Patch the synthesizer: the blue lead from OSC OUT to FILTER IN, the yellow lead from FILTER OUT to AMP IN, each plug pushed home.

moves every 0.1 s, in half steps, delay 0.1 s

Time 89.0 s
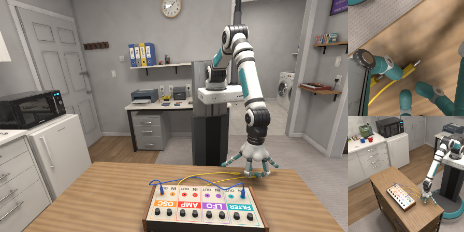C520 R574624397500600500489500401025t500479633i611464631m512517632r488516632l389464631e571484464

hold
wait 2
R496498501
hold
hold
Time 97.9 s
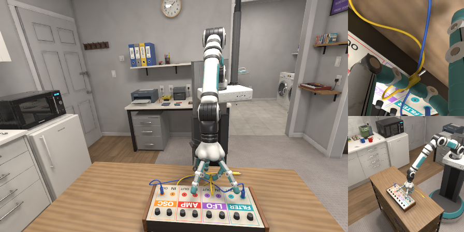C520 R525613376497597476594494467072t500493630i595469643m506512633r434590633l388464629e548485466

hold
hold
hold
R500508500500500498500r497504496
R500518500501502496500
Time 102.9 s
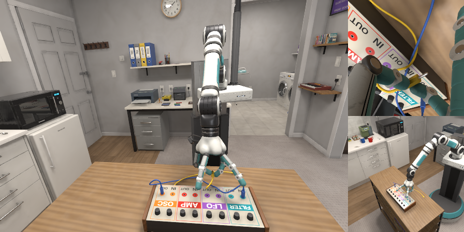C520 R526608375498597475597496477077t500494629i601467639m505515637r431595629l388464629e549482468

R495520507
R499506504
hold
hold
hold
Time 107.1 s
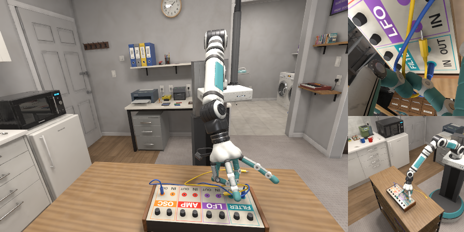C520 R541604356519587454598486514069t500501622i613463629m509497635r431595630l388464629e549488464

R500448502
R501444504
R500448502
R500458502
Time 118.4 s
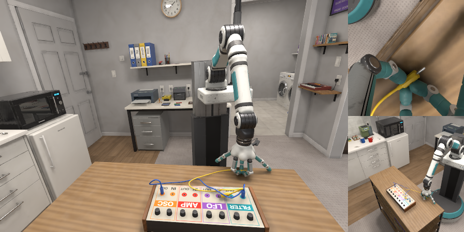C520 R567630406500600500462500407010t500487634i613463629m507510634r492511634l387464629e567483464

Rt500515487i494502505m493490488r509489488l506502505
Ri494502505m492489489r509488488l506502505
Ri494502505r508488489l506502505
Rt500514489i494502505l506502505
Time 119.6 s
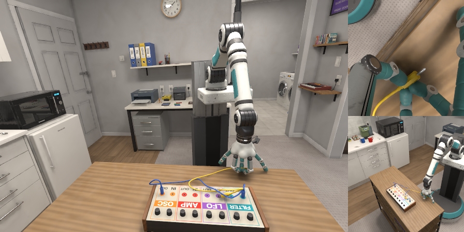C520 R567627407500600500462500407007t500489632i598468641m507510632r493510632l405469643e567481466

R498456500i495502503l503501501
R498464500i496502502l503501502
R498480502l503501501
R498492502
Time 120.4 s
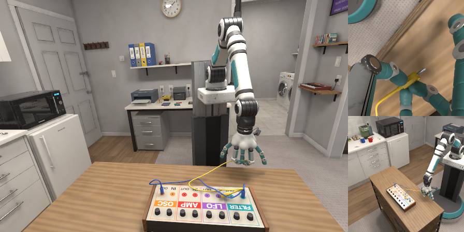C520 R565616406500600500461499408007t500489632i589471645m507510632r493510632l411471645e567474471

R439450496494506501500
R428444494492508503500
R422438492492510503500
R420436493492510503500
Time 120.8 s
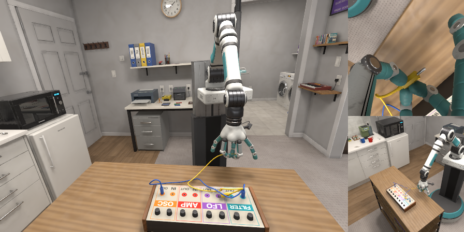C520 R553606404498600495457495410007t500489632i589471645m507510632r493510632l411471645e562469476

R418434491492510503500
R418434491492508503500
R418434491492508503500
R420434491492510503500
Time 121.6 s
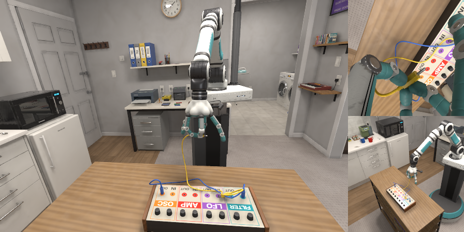C520 R516577399493598483444482419007t500489632i589471645m507510632r493510632l411471645e551460489

R418440487487508508500
R417440485483508510500
R417440485483508512500
R417440485484508514500
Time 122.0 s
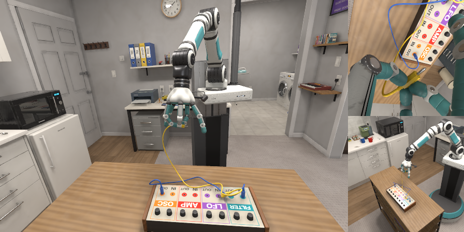C520 R495562394485595472440469426007t500489632i589471645m507509632r493510632l411471645e546459494

R415442483482508515500
R415444481482506513500
R419442481482506513500
R423436482482508515500
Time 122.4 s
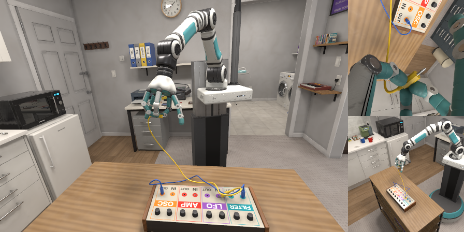C520 R478551390476589462440456433007t500489632i589471645m507509632r493510632l411471645e543459495

R429428483482508515500
R439420482482506513500
R449412483480504513500
R462408485480502515500
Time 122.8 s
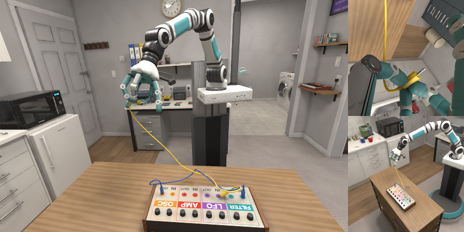C520 R463535385466580452442441443007t500489632i589471645m507509632r493510632l411471645e540459496

R476406489482500515500
R489408491483498512500
R499410492483498512500
R505414493483498512500
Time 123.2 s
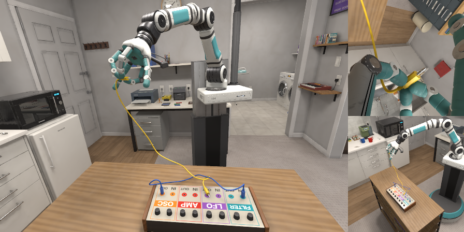C520 R457514381458569441449429452007t500489632i589471645m507509632r493510632l411471645e541457500

R511420494485498510500
R512428496487498510500
R512436498487498510500
R510444499489498508500
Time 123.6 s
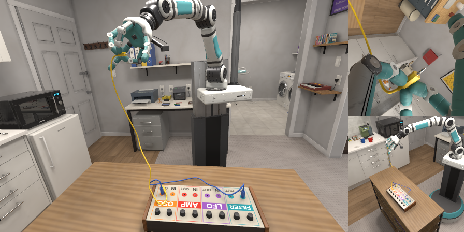C520 R459497379454559434455420460007t500489632i589471645m507509632r493510632l411471645e545453504

R508454499491498505500
R506464499493500505500
R504480501
hold
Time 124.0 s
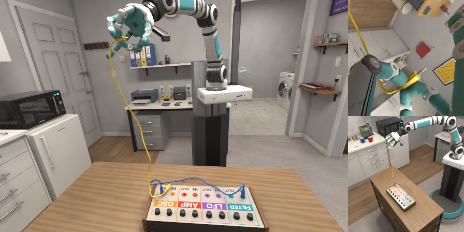C520 R461488379452553430459416464007t500489632i589471645m507509632r493510632l411471645e547452507

hold
hold
R501498504
hold
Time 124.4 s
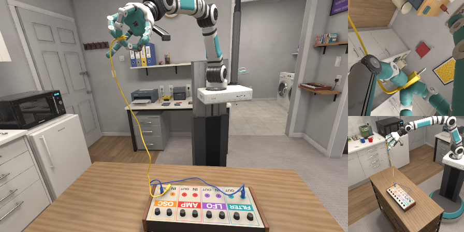C520 R461488378452553430459416464007t500489632i589471645m507509632r493510632l411471645e547452507

R503496506
hold
hold
R501498504
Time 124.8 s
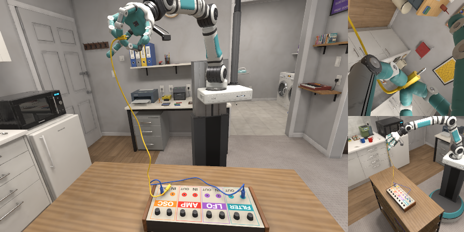C520 R461488379452553430459416464007t500489632i589471645m507509632r493510632l411471645e548451508

hold
hold
R512496502500498500500
R530492500498494500500
R544488500498492502500
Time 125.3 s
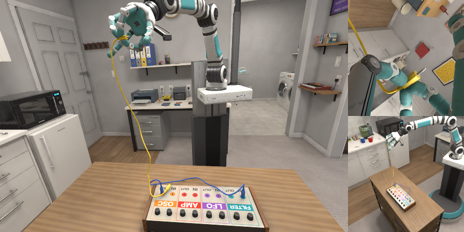C520 R463488379453553429459416464007t500489632i589471645m507509632r493510632l411471645e548451508

R550486499498492502500
R550486499498494500500
R550484499498492500500
R548484500498492500500
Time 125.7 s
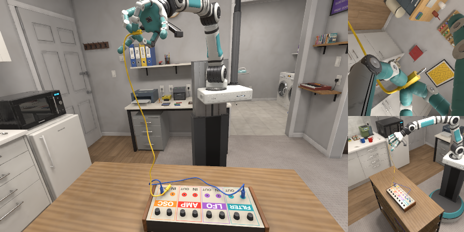C520 R474485378457551426462415463007t500489632i589471645m507509632r493510632l411471645e552449511

R546480500498492500500
R547476502498492502500
R543472504496494503500
R539468507494494503500
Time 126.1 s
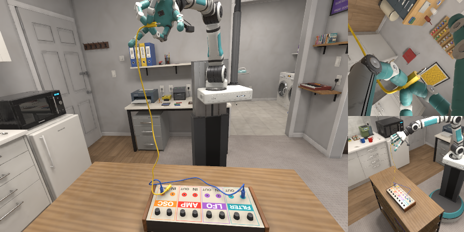C520 R485480377461549422466414463007t500489632i589471645m507509632r493510632l411471645e557447517

R536464509492496503500
R526458513490498503500
R519458518492496503500
R505460524492498503500
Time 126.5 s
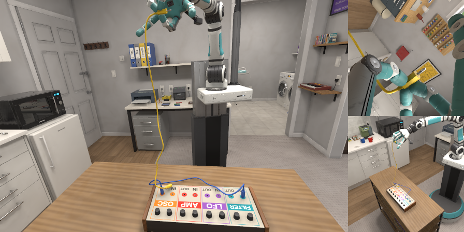C520 R492472380462543418469411467007t500489632i589471645m507509632r493510632l411471645e560445522

R490464530494502503500
R478472533498506502500
R470482534500508500500
R464488535500510500500
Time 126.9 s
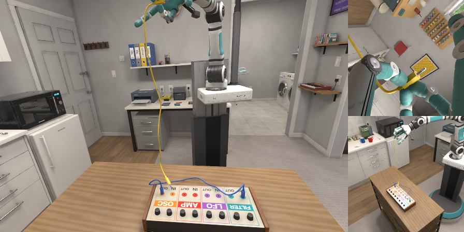C520 R489466385459541418470410470007t500489632i589471645m507509632r493510632l411471645e562444526

R460492536500510500500
R458496536500510500500
R458496536500510500500
R458496536500510500500
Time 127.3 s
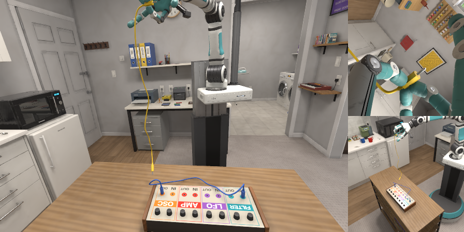C520 R480465393453541422467410472007t500489632i589471645m507509632r493510632l411471645e562444528

R458498536500510500500
R456498536500512502500
R454498536500512502500
R453502539500512500500m491489489r507488490
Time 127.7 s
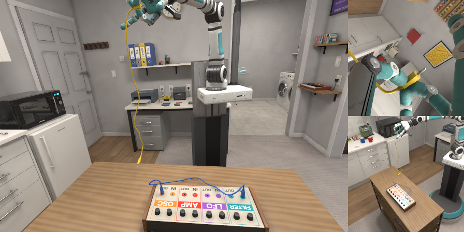C520 R470465400447541426466409475007t500489632i589471645m507509632r493510632l411471645e562444529

R453508539500512500500
R454516536500510500500
R456524534500510500500
R462534531504510497500
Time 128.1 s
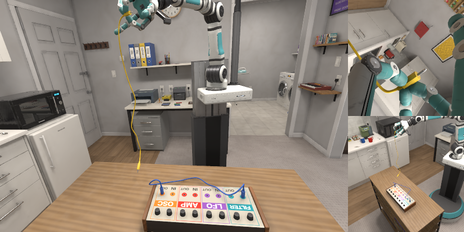C520 R459467408441541430464410478007t500489632i589471645m506510632r493509632l411471645e562444530

R467544527507506495500
R474548520507504493500
R480552515507502493500
R485552510507502493500
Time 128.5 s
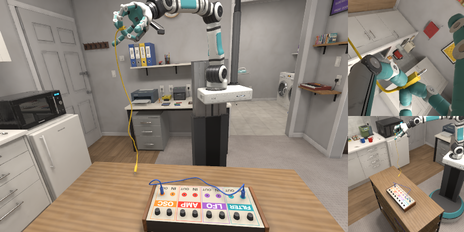C520 R452478413440546435459412476007t500489632i589471645m506510632r492509632l411471645e560444529

R487554508507502493500
R489550508507502493500
R491544507507502493500t500513489m493488489r508489490
R495534505505502495500
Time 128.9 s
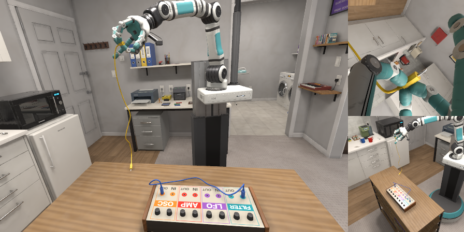C520 R450490414442553438454416471007t500489632i589471645m506510632r492509632l411471645e557445526

R497526504504502497500
R499516504
hold
R500500502
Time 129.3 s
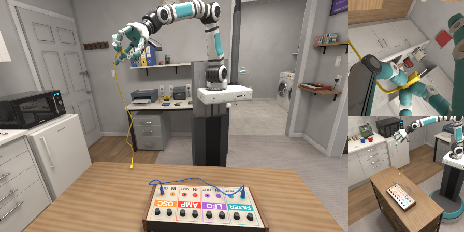C520 R449495415442555440452418470007t500489632i589471645m506510632r493509632l411471645e555445525

hold
hold
hold
hold
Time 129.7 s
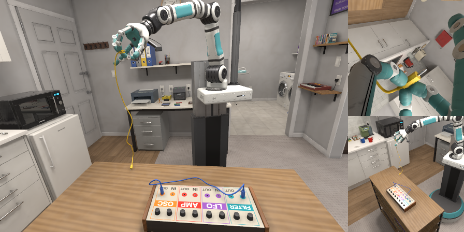C520 R449495415442556440452418470007t500489632i589471645m506510632r493509632l411471645e555445525

R500498500
hold
hold
hold
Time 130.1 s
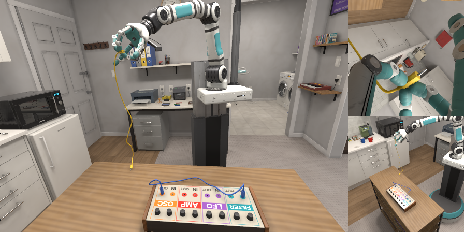C520 R448495415442556440452418470007t500489632i589471645m506510632r493509632l411471645e555445525

R502498500
R507496491500498498500
R512494482500496498500
R513494478500496500500
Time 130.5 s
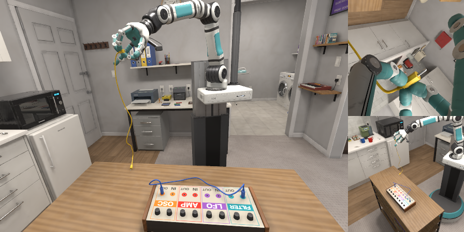C520 R449495413443556440452418469007t500489632i589471645m506510632r493509632l411471645e555445524

R513494476500496500500
R515496476500494500500
R515498476500494500500m493487488r509489490
R515500478500494500500
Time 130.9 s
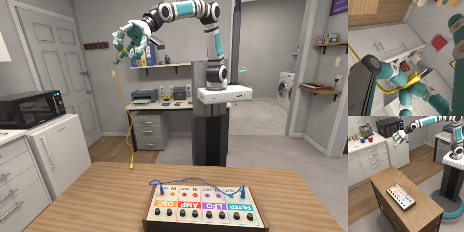C520 R453494407446556438453418467006t500489632i589471645m506510632r493509632l411471645e554446522

R517502478
R519506479498496500500
R520508481500494500500
R520512483506492501500
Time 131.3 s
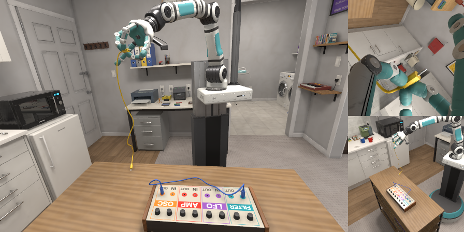C520 R456496402448556436454418466006t500489632i589471645m507510632r493509632l411471645e553446520

R520516485510490501500
R523524489512488500500
R525528493514488502500
R528534496519486504500
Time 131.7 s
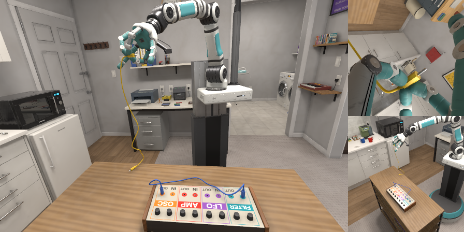C520 R461501399452561437458421456006t500489632i589471645m507510632r493509632l411471645e553447518

R530540498521482503500
R533548502522480501500
R533556504525480503500
R535562503527472506500
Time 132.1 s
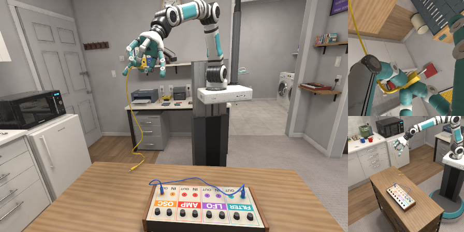C520 R468511398459570441467429438006t500489632i589471645m507510632r493509632l411471645e552448516

R537564505527464508500
R537566507528460510500
R537568507530458510500
R537570507530458510500
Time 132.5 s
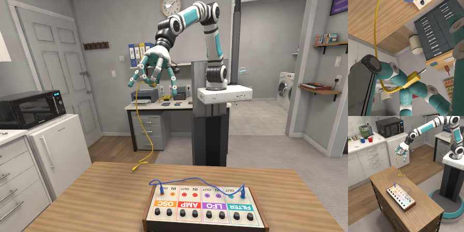C520 R478528399470581449496445416006t500489632i589471645m507510632r493509632l411471645e551449512

R539574507530456510500
R541576507532454512500
R541574505532454512500
R541576503527454508500
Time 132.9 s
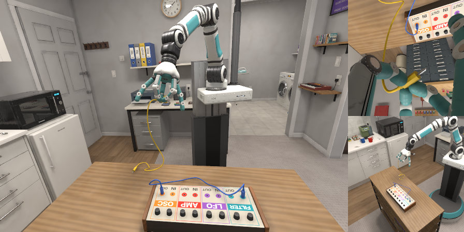C520 R486544400478588459526465410006t500489632i589471645m507510632r493509632l411471645e550451508

R540578501525452507500
R542578496523448505500
R541578492521446503500
R539576493518448502500
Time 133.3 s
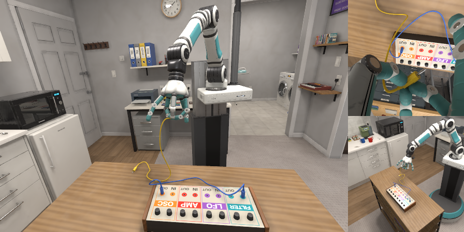C520 R495562400487594469561483423006t500489632i589471645m507510632r493509632l411471645e547455500

R539574493518450500500
R537570493518452502500
R535564491516456502500
R531556494514462500500
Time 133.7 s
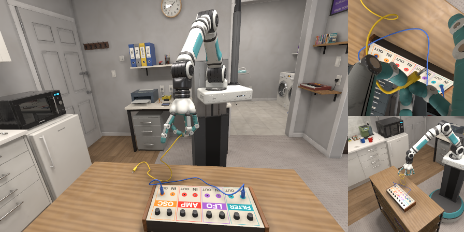C520 R505580398496598482588494453006t500489632i589471645m507510632r493509632l411471645e544464487

R525548495512466500500
R522540495508472501500
R518530498506478501500
R510516501504488501500
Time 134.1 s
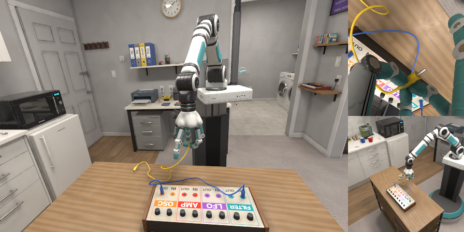C520 R509589397499599488596498471006t500489632i589471645m507510632r493509632l411471645e544468482

hold
hold
hold
hold
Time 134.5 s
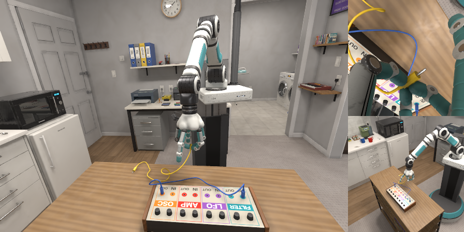C520 R510591397499599490597498475006t500489632i589471645m507510632r493509632l411471645e544470480

hold
hold
hold
hold
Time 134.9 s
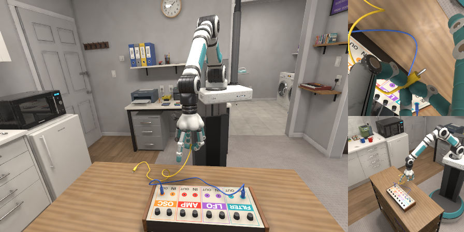C520 R510591396499599490597498474006t500489632i589471645m507510632r493509632l411471645e544470480

hold
hold
hold
hold
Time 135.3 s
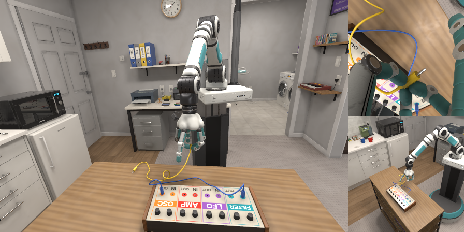C520 R510591396499599489597498474006t500489632i589471645m507510632r493509632l411471645e544470480

hold
hold
hold
hold
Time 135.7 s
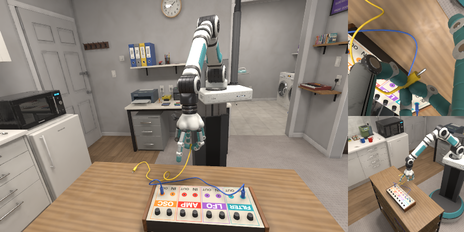C520 R510590396499599489597498474006t500489632i589471645m507510632r493509632l411471645e544470480

hold
hold
hold
hold
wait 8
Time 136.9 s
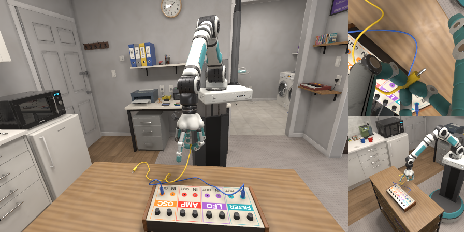C520 R510591396499599489597498474006t500489632i589471645m507509632r493509632l411471645e544470480

hold
hold
hold
hold
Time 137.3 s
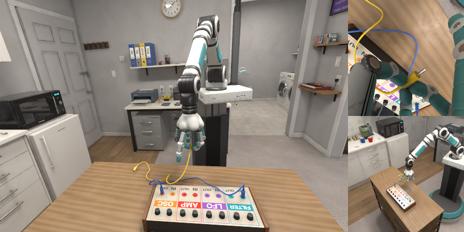C520 R510591396499599489597498474006t500489632i589471645m507509632r493509632l411471645e544470480

hold
hold
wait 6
Ri502499498m493487488r506492494l498500499
Ri510497494r497505500l488496493
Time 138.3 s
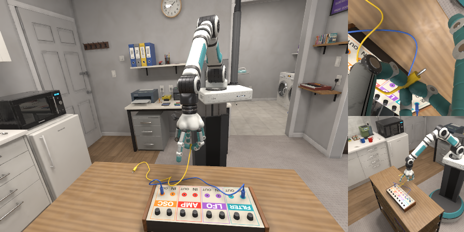C520 R510591396499599489597498474006t500489632i590471645m507509632r493509632l411471645e544470480

Ri512496493l487496492
Ri513496492r495506502l487495492
Ri511496492m494485488r493509507l488496491
Ri509497493r493509507l489496492
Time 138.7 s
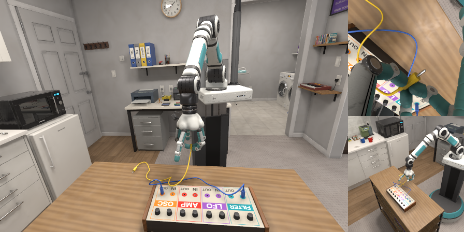C520 R510591396499599489597498474010t500490631i602467637m506511632r490515633l397467637e544470480

Ri508497493r492510506l493498494
Rr492510505
Rr492511505
Rr492511504
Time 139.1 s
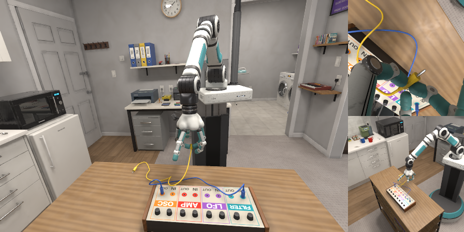C520 R510591396499599489597498474022t500490631i611464630m506511632r479529642l389464630e544470480

Rr492511503
Rr492512502
Rr492512502
Rr493509501
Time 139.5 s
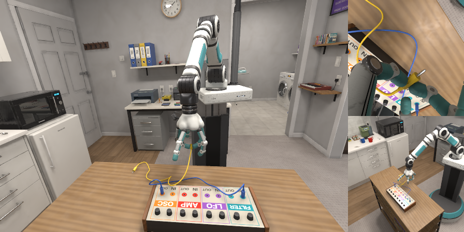C520 R510591396499599489597498474032t500490631i612464629m506511632r471540646l389464630e544470480

Rr491512500
Rr491512499
Rr491512499
Rr491512498
